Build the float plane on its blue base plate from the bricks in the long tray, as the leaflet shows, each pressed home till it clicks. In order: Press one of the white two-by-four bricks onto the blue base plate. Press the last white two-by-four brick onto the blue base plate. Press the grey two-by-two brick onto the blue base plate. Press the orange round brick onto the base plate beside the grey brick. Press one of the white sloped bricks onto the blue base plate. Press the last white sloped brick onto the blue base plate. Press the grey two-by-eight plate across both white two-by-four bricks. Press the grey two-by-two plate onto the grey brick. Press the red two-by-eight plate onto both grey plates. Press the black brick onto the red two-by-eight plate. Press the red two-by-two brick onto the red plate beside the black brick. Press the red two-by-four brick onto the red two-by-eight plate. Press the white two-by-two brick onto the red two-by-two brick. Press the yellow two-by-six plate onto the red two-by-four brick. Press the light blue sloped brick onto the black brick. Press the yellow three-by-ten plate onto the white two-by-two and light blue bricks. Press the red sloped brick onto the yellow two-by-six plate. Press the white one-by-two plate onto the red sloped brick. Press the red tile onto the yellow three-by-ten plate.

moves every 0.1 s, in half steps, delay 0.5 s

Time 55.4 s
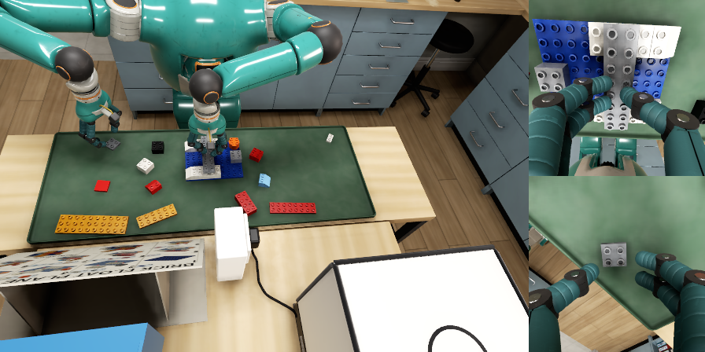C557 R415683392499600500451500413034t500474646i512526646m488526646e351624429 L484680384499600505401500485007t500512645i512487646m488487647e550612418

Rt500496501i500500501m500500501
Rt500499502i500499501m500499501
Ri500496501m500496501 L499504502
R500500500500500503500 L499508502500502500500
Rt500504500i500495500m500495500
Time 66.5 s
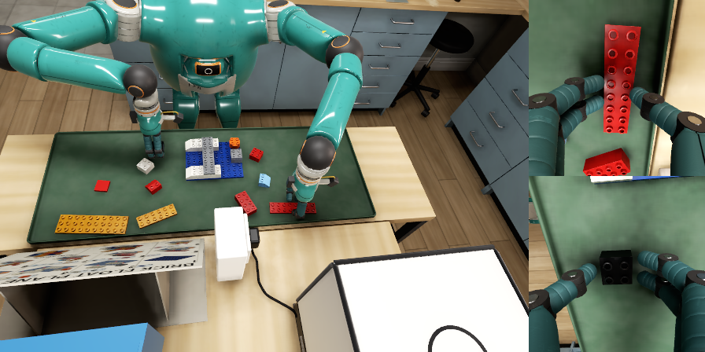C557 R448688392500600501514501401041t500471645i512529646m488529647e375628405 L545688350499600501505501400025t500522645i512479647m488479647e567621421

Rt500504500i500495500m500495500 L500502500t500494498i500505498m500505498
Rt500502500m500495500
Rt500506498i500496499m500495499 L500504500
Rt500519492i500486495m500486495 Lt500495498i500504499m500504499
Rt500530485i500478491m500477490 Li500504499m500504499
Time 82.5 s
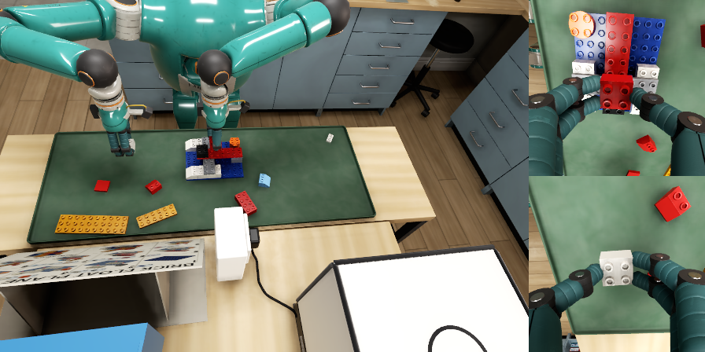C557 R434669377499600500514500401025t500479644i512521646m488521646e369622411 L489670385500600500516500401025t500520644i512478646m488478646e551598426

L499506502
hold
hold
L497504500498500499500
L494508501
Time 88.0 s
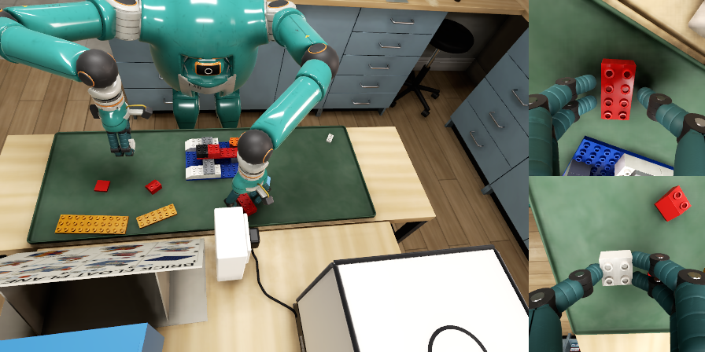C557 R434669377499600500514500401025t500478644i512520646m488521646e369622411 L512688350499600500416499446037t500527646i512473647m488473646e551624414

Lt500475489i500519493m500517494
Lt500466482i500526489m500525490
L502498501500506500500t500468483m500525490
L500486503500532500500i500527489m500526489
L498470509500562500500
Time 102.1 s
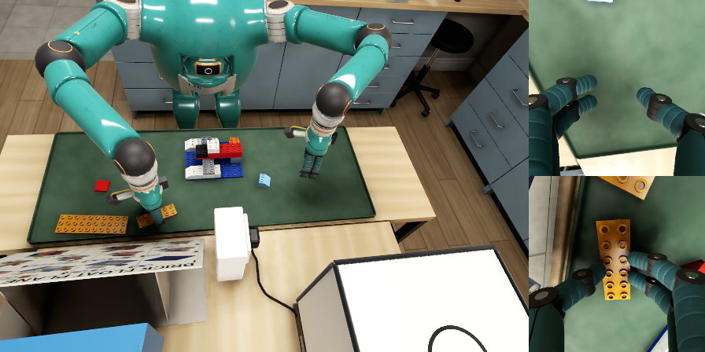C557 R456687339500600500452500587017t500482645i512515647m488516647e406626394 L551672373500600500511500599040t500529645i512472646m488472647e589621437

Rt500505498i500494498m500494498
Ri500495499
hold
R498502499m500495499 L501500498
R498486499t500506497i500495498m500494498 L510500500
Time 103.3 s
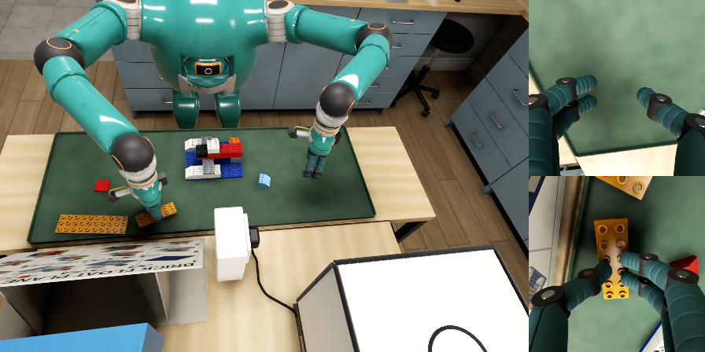C557 R458681340500600499447501585007t500486645i512511646m488511647e406623395 L555672373500600500511500599040t500529645i512472646m488472647e590621439

R580462582500444500500t500513494i500490496
R580468582501444498500t500514493m500489495
R579482584503446500500t500515493i500489495m500488495
R580494585502448501500t500516493i500488495
R577502580500450500500t500517492m500487494
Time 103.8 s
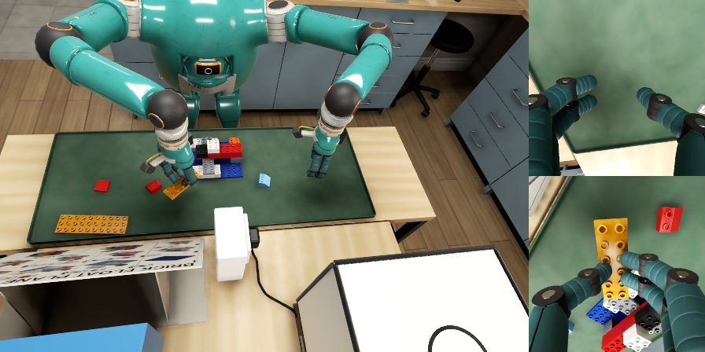C557 R475668359500600499416500554007t500486645i512511646m488511647e411615397 L556672374500600500511500599040t500529645i512472646m488472647e591621440

R567506569501454498500t500516493m500488495
R545522546501462498500t500515493
R522536523500472500500t500512495i500490496m500490496
R508528509500486500500
R502510501501496498500i500491496
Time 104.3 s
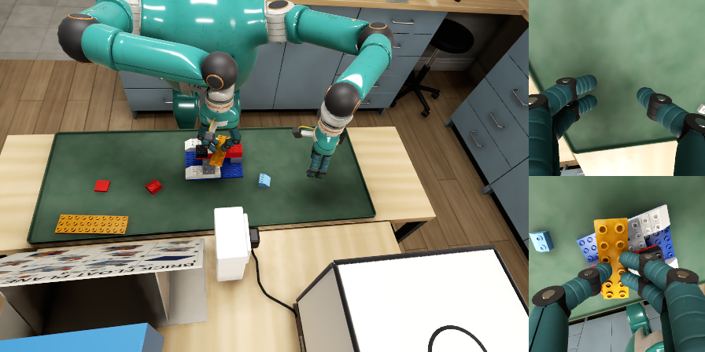C557 R496664381499600499400499507007t500487645i512511646m488511647e424612398 L556672374500600500511500599040t500529645i512472646m488472647e591621439

hold
hold
R498508499500500500500
R500514497500498500500
R500512497
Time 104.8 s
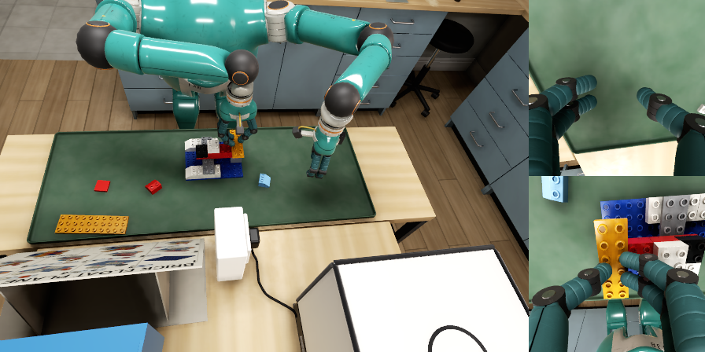C557 R503669388500600500401500485007t500486645i512511646m488511647e429615398 L556672373500600500511500599040t500529645i512472646m488472647e591621439

R500504500
Re500492503
hold
hold
R500504497499500502500 L500500500500502500500
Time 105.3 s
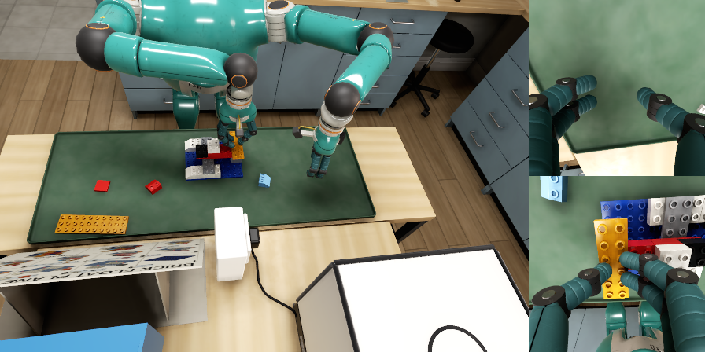C557 R503671388500600500401500485007t500486645i512511646m488511647e429616397 L556672374500600500511500599040t500529645i512472646m488472647e591621440

R501506496
R503504500
R502502504
R501502506
R497502503
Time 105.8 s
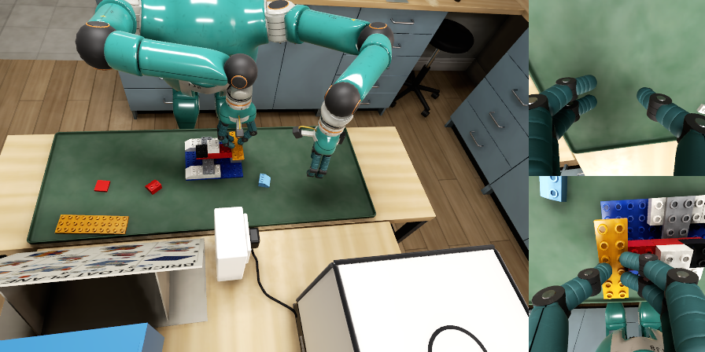C557 R503671387500600500401500485007t500486645i512511646m488511647e429615398 L556672374500600500511500599040t500529645i512472646m488472647e591621440

R497502500t500513494i500490496
R497502497t500512494i500491496m500491496
R498502496t500514494i500490496m500490496
R501504496t500516493i500488495m500488495
R501508498t500519491i500486494m500485494
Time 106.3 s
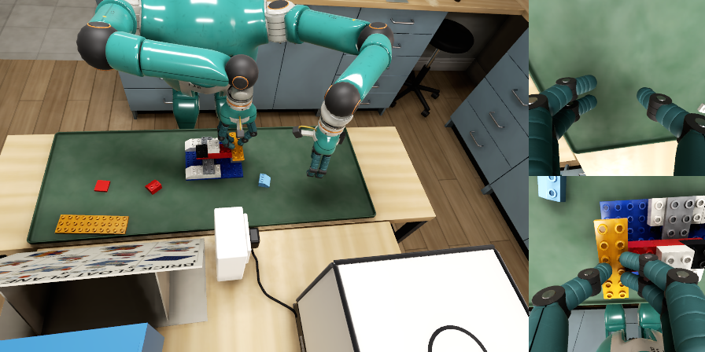C557 R503672388499600499401499485007t500486645i512511646m488511647e429615398 L556672374500600500512500599040t500529645i512472646m488472647e591621440

R500514500
R500524500
R500530500
R500528500
R500526500
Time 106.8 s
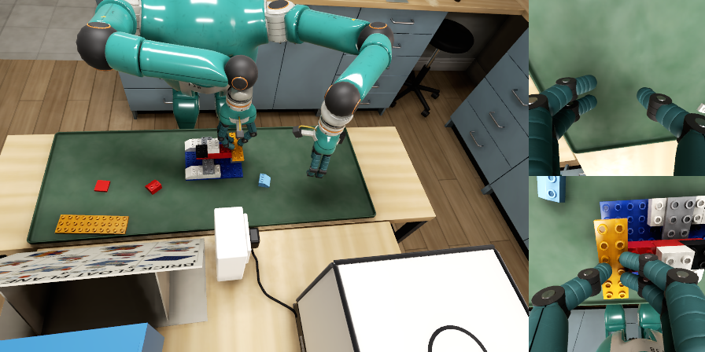C557 R503672388499600499401499485007t500486645i512511646m488511647e429615398 L556672374500600500512500599040t500529645i512472646m488472647e591621440

R500516500
R500506500
R500504500
hold
hold
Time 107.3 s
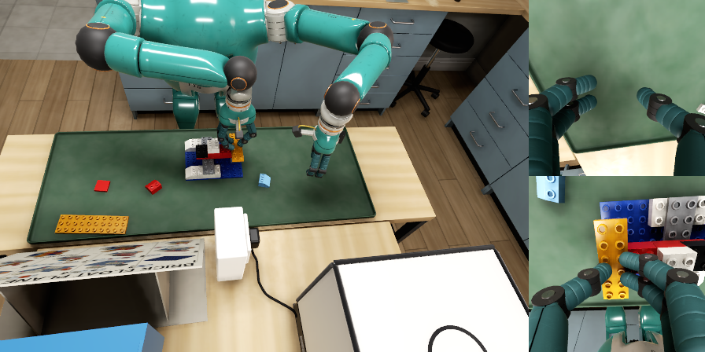C557 R503673388500600499401500485007t500486645i512511646m488511646e429616397 L556672374500600500512500599040t500529645i512472646m488472647e591621440

hold
R500502500t500518491i500487494m500486494
R500500500t500511494i500493496m500493496 L498502499
Rt500497498i500506499m500506499 L487504497
R500494500t500487500i500515500m500515500 L474506497
R498474499500496500500t500485501i500517501m500517501 L465506495
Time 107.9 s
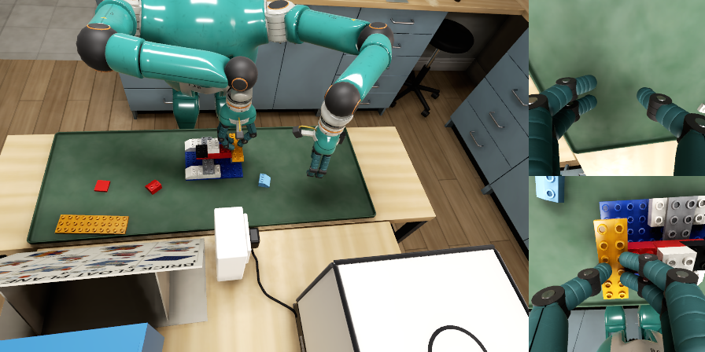C557 R503673388499600499401499485007t500486645i512511646m488511647e429616397 L556672374500600500512500599040t500529645i512472646m488472647e591621440

R492456494500490500500i500512501m500512501 L464508494
R464462474500480500500t500495500m500505500 L455510492
R434476455500470500500t500499500i500501500 L448510491
R412490440500462500500 L443510491
R405498434500460500500 L443512491
R401506431500458500500e423516497 L445512492
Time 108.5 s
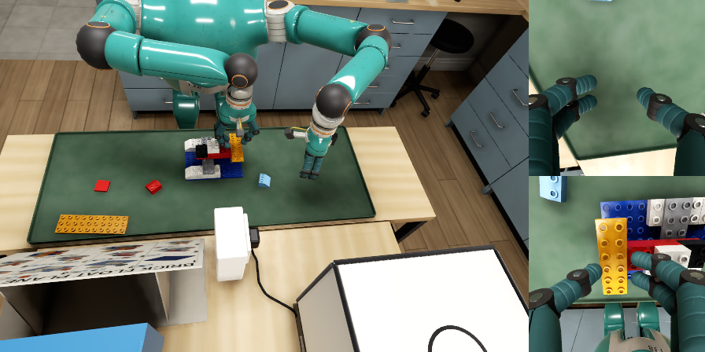C557 R502668387499600499402499481035t500473645i512526646m488526647e429614398 L550673373500600500512500599040t500529645i512472646m488472647e588621436

R403508432500456500500e428514501 L448512491e471498479
R403514432500454500500e433518503 L454510494
R405520434500452500500 L461506494
R405524434500450500500 L468508495
R405522434500450500500 L473506496
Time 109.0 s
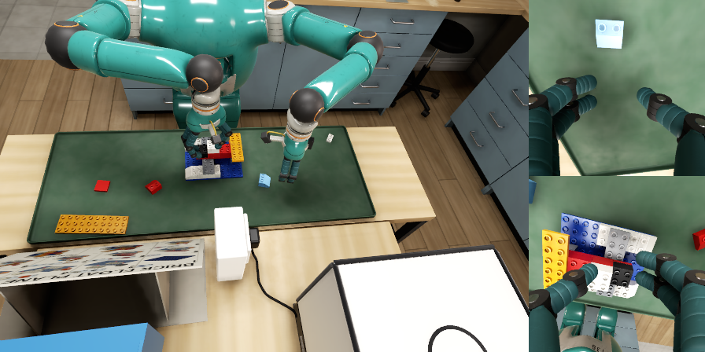C557 R480665372500600499413499450038t500472645i512527646m488527646e410616396 L535676370500600500512500599040t500529645i512472646m488472647e581623429

R405522434500450500500 L484504497
R403522432497452500500
R405522434497454500500
R406520435499454502500
R411520439500456500500
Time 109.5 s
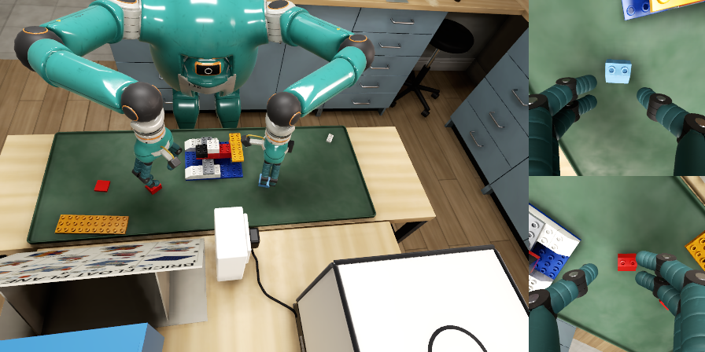C557 R454670353500600500443500418038t500472645i512527646m488527646e395623397 L525678369500600500512500599040t500529645i512472646m488472647e575622425

R420518443500460500500
R437516454499462502500
R454510468499464502500
R475506483499478502500
hold
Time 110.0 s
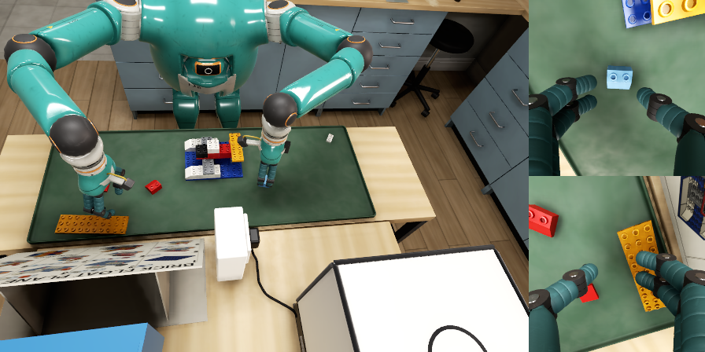C557 R429675336500600500482500402038t500472645i512527646m488527646e389628398 L524678369500600500512500599040t500529645i512472646m488472647e574623424

R500500500
R500500500
R500504500 L499502502
R507520508 L497514503
R511538512502502501500 L499528504499500502500
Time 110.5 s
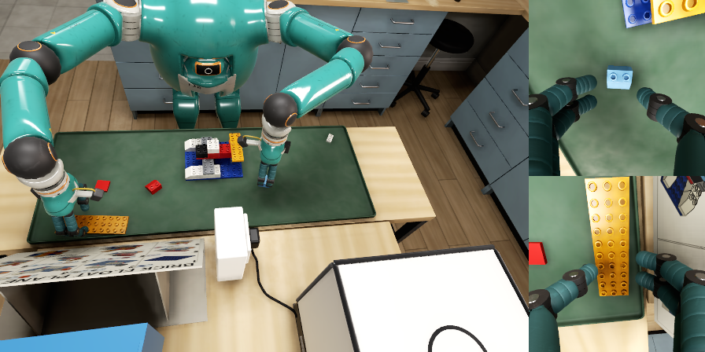C557 R418678328500600500506500400038t500472645i512527646m488527646e390630397 L524678369500600500512500599040t500529645i512472646m488472647e574623424

R508542509 L500540503
R505536504500502500500e492510501 L499542502
R500522500e496500502 L499534502e503510500
Re499498502 L500522500
L498508499
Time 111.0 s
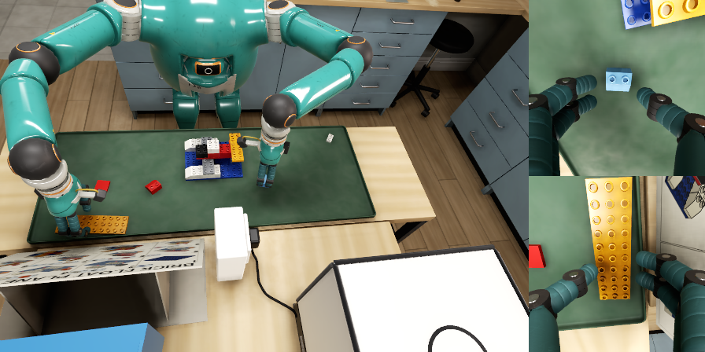C557 R419682330499600500505500400038t500472645i512527646m488527646e389632397 L524681369500600500512500599040t500529645i512472646m488472647e575624424

hold
hold
hold
Rt500503500i500496500m500496500 L503498500t500496500i500503500m500505500
Rt500504500 Lt500495500i500504500
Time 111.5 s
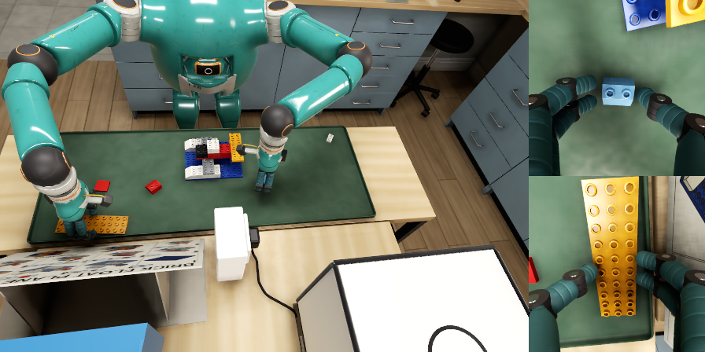C557 R420687330499600500504500400038t500472645i512527646m488527646e388633397 L524689370499600500512500599040t500529645i512472646m488472647e576627424

Rt500504500i500496500m500495500 L501500498497500500500t500495500i500504500m500506500
Rt500504500i500496500m500496500 L500500500t500496500i500504500
R502500501t500504500i500496500m500496500 L500500500500500500500t500496499i500502500m500503499
R502502501t500502500i500499500m500499500 Lt500486495i500510497m500511496
Rt500504499i500497499m500497499 Lt500477490i500517494m500519493
Rt500505499i500496499m500495499
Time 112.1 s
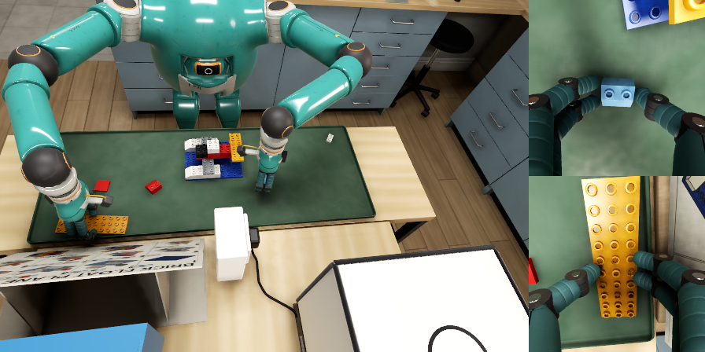C557 R420687330499600500504500400031t500475645i512523646m488523646e388633397 L524689369499600499512501599032t500525645i512475646m488476647e576627424

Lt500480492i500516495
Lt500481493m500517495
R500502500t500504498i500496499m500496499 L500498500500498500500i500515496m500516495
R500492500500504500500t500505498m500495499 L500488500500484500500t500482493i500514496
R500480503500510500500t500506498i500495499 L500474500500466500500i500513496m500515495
